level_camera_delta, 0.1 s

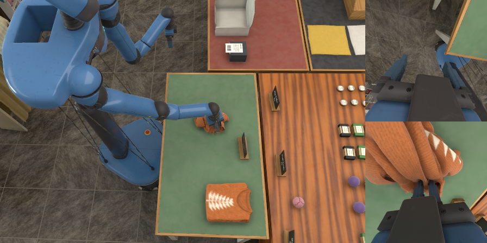R 126 1660 764, 14 99 3, 92 -14 36, 17. L -147 1506 1305, 0 100 0, -3 0 -100, 94. Base. Camera 1699, -4 90 43, 100 5 0

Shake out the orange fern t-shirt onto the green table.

R500500500500500500491 L500500500 B500500500
